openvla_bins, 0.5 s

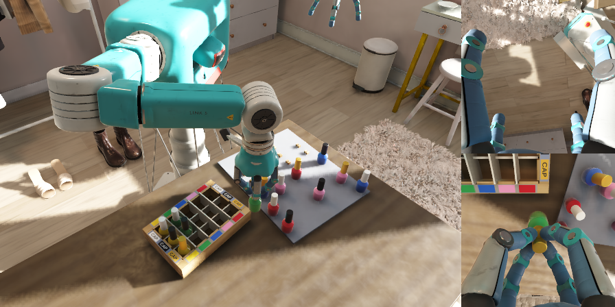R 53 77 702, 2 73 68, 100 -1 -1, 10, tips 0 -11 124, 12 0 123, 0 13 124, -12 0 122. L 327 -439 1032, 1 73 68, -33 65 -69, 126, tips 0 73 123, 73 0 123, 0 -73 123, -73 0 123. Base. Camera 692, -1 -73 -68

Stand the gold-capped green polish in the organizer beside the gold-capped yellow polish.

38 159 114 128 128 128 0 128 128 128 128 128 128 128 128 128 128 128 128 128 128 128 128 128 128 255 128 128 128 128 128 128 128 128 128 128 128 128 128 128 128
